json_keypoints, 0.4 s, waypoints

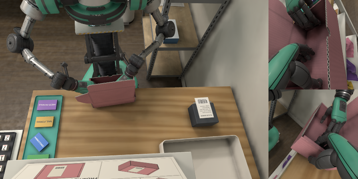R 392 -88 812, 1 4 -100, -4 100 4, 16, tips 15 42 124, 21 72 124, 4 73 124, -13 73 121, -28 82 109. L 402 85 797, 14 6 -99, -49 87 -1, 66, tips 13 -8 124, 24 -94 125, 4 -86 125, -12 -86 121, -28 -88 110. Base. Camera 818 49 1696, -42 11 -90, 15 99 5
{"right": {"points": [391.6, -92.2, 932.2, 393.2, -105.8, 811.7, 391.6, -69.9, 813.0], "thumb": [15.4, 41.5, 123.9], "index": [20.7, 72.3, 124.3], "middle": [3.8, 72.5, 123.6], "ring": [-12.7, 73.0, 121.1], "little": [-27.6, 82.0, 109.5]}, "left": {"points": [385.6, 77.7, 916.1, 380.9, 123.1, 796.9, 423.5, 47.8, 798.0], "thumb": [13.2, -8.2, 124.3], "index": [23.5, -93.7, 125.1], "middle": [3.9, -85.7, 125.2], "ring": [-12.5, -86.1, 121.5], "little": [-27.8, -88.2, 109.5]}, "base": [0.0, 0.0, 0.000]}

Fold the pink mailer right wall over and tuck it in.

{"right": {"points": [393.2, -87.7, 952.2, 394.5, -116.1, 831.0, 391.7, -49.8, 833.6], "thumb": [15.6, 18.6, 123.9], "index": [20.7, 78.4, 125.2], "middle": [3.8, 78.5, 125.6], "ring": [-12.7, 77.6, 121.1], "little": [-27.8, 86.4, 109.5]}, "left": {"points": [385.5, 79.7, 907.1, 383.5, 118.5, 787.9, 419.0, 55.9, 788.7], "thumb": [18.8, -11.0, 124.3], "index": [21.2, -86.6, 125.4], "middle": [3.9, -85.8, 125.2], "ring": [-12.4, -86.3, 121.2], "little": [-27.7, -88.3, 109.9]}, "base": [-0.1, -0.2, 0.000]}
